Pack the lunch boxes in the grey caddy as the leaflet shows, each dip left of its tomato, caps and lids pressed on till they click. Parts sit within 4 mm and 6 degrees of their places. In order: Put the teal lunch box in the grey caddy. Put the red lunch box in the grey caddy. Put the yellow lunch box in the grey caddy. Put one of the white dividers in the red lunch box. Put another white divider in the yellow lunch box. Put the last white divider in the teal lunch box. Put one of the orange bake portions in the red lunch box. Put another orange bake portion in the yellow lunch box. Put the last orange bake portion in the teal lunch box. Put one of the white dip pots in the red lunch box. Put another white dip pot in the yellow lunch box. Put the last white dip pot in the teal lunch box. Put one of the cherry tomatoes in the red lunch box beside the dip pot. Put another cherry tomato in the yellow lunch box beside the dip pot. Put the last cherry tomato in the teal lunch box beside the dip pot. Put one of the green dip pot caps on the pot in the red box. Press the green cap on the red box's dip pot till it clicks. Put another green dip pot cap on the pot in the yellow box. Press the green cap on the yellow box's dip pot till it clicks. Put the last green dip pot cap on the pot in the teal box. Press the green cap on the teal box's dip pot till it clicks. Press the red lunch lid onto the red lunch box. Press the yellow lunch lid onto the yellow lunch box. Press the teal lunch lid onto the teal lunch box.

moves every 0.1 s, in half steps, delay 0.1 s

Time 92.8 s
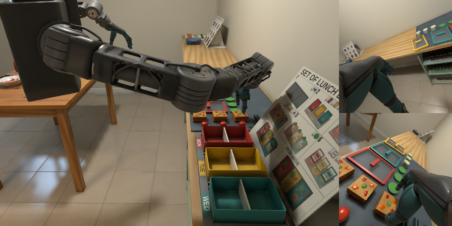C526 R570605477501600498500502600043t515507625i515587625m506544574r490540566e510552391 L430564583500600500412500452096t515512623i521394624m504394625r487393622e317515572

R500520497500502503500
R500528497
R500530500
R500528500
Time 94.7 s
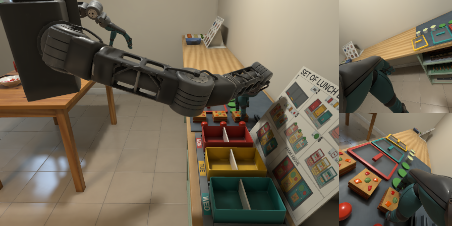C526 R570613476500600498501502600035t515512625i515579625m506544572r490540564e509555392 L430564583500600500412500452096t515512623i521394624m504394625r487393622e317515572

R498466499t500506499i500494499m500500497r500500497
R492448488500502500500m500500497
R481442472i500494499m500500497r500501498
R465448451500502500500
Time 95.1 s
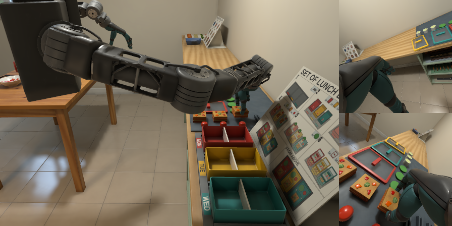C526 R568605475500600498501502600034t515512624i515578625m506544569r490540561e509552389 L430564583500600500412500452096t515512623i521394624m504394625r487393622e317515572

R450458431500502500500
R440474418500504500500
R437486416t500506500m500500499r500501499
R437494416502504501500e452470404
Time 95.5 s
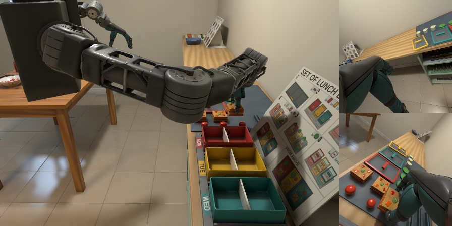C526 R559598462501600498503502600033t515512624i515578625m506544567r490541560e504548370 L430564583500600500412500452096t515512623i521394624m504394625r487393622e317515572

R437498416
R437502416499502502500
R439502420499502502500
R447504429
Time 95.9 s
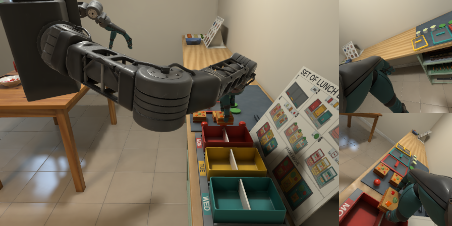C526 R544597442501600498506502600033t515512624i515578625m506544566r490542559e492541350 L430564583500600500412500452096t515512623i521394624m504394625r487393622e317515572

R457508442502502501500
R469512459
R479514472
R490508487
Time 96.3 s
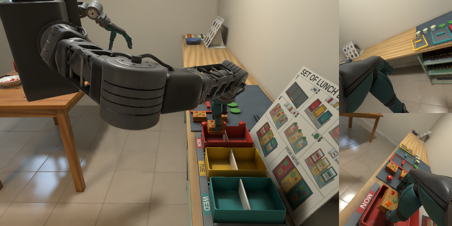C526 R535599430501600499507501600033t515513624i515578625m506544566r490542559e481534340 L430564583500600500412500452096t515512623i521394624m504394625r487393622e317515572

R498502496499502502500
hold
R502500501500500500500
hold
hold
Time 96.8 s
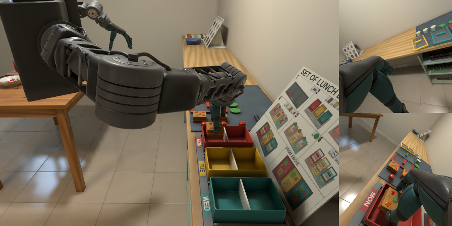C526 R534600429500600498508502600033t515513624i515578625m506544566r490542559e480533338 L430564583500600500412500452096t515512623i521394624m504394625r487393622e317515572

R500510500500498497500
R502522501
R502532501501498498500
R500536500
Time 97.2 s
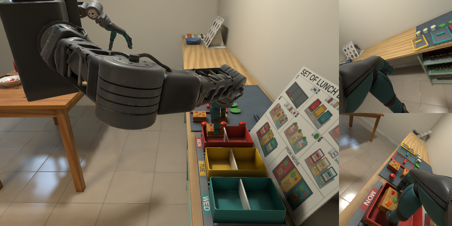C526 R534602429501600498507502600033t515513624i515578625m506544566r490542559e480533339 L430564583500600500412500452096t515512623i521394624m504394625r487393622e317515572

R500538500
R500538500
R500530500
R500520500
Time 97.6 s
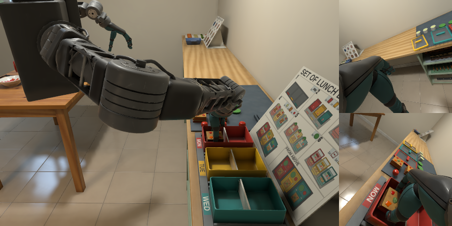C526 R535611430502600499506501600033t515513624i515578625m506544566r490542559e481536340 L430564583500600500412500452096t515512623i521394624m504394625r487393622e317515572

R500510500
hold
hold
R498500499t500504500i501496500
R500498500t500501500i500499500
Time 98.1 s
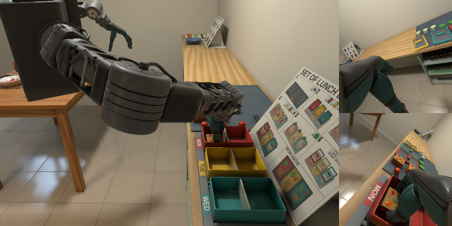C526 R535613430502600499506501600033t515512624i515578625m506544566r490542559e482536340 L430564583500600500412500452096t515512623i521394624m504394625r487393622e317515572

Rt500499500i500501500
R500496500t500497500i500503500
R501482498t500497500i500503500
R502466501
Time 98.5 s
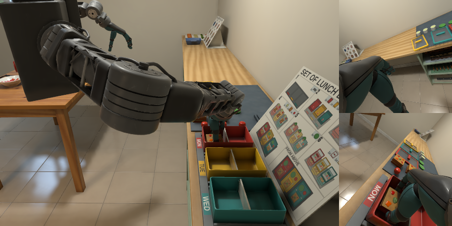C526 R535613430502600499506501600036t515511624i515580625m506544566r490542559e482536340 L430564583500600500412500452096t515512623i521394624m504394625r487393622e317515572

R504450514t501500500i500502500m500500503r500499502
R509444530t500501500i500502500m500500505r500499504
R518456564m500500506r500499505
R527476591r500499504
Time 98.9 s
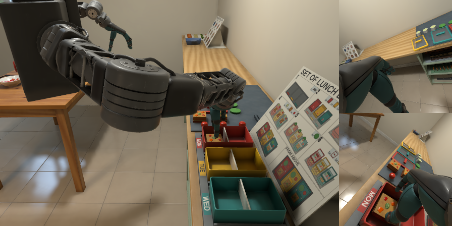C526 R535603433502600499506501600039t515509624i515582625m506544569r490541561e482535340 L430564583500600500412500452096t515512623i521394624m504394625r487393622e317515572

R530490606499498502500m500500503r500499503e568542575
R531496608e567536585
R531502608
R529508604
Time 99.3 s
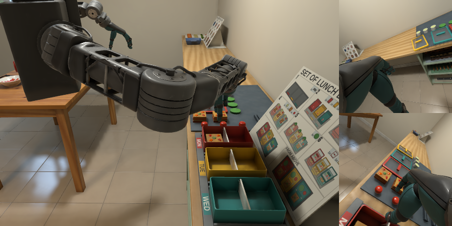C526 R542600454500600498505502600038t515510624i515583625m506543574r490540566e495544355 L430564583500600500412500452096t515512623i521394624m504394625r487393622e317515572

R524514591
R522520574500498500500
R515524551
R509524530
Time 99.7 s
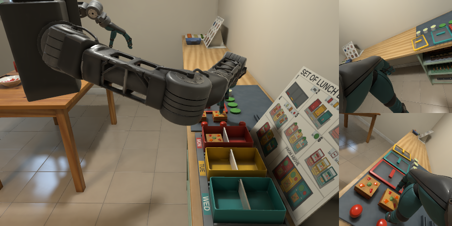C526 R548602473500600498505502600038t515510624i515583625m506544574r490540566e504550373 L430564583500600500412500452096t515512623i521394624m504394625r487393622e317515572

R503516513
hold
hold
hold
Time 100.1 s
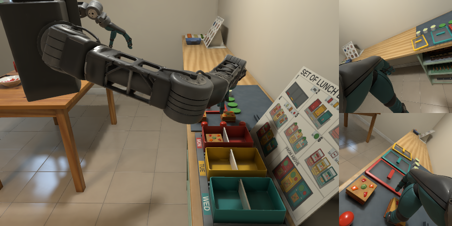C526 R549606478500600498504502600038t515510624i515583625m506544574r490540566e506552377 L430564583500600500412500452096t515512623i521394624m504394625r487393622e317515572

hold
R517500498500502500500t500497500i500504500
R534500496
R549500496497504500500
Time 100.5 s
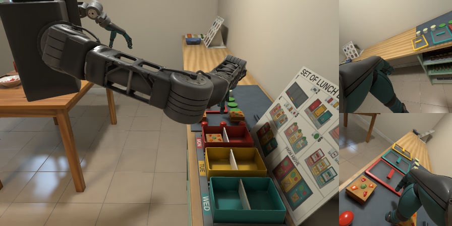C526 R550606477500600498505502600039t515509624i515584625m506544574r490540566e506552377 L430564583500600500412500452096t515512623i521394624m504394625r487393622e317515572

R555500496497506500500
R549498496
R537500496500502500500
R520500498
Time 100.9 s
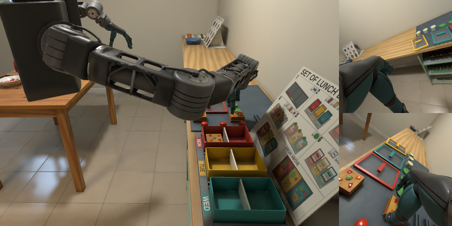C526 R561606476499600497508503600043t515507624i515587625m506544574r490540566e507552383 L430564583500600500412500452096t515512623i521394624m504394625r487393622e317515572

hold
hold
hold
R511502499e503494505
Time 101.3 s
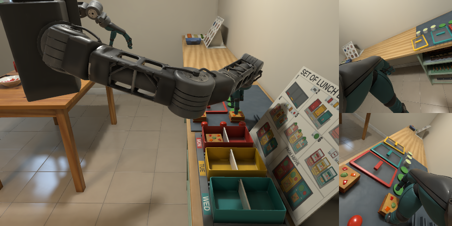C526 R563606476499600497508503600043t515507624i515587625m506544574r490540566e508552384 L430564583500600500412500452096t515512623i521394624m504394625r487393622e317515572

R523502498
R518498500501500498500
hold
hold
